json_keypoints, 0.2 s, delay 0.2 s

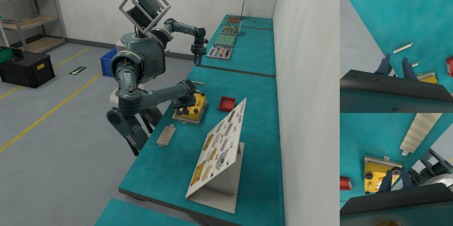R 315 -181 106, -24 35 -91, -82 -57 0, 25. L 272 377 149, 0 -1 -100, 78 -62 1, 34. Base. Camera 583 -1194 826, -25 78 -57, 95 32 2
{"right": {"points": [343.3, -222.4, 215.3, 333.2, -168.0, 106.6, 296.4, -193.6, 106.4]}, "left": {"points": [271.2, 379.0, 269.2, 292.9, 360.5, 149.5, 250.6, 394.1, 148.8]}, "base": [0.0, 0.0, 0.000]}

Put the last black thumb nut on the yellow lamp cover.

{"right": {"points": [331.6, -154.7, 211.9, 304.6, -109.3, 103.6, 289.7, -123.2, 103.4]}, "left": {"points": [271.3, 379.2, 269.2, 293.0, 360.6, 149.5, 250.7, 394.2, 148.8]}, "base": [0.1, -0.1, -0.001]}
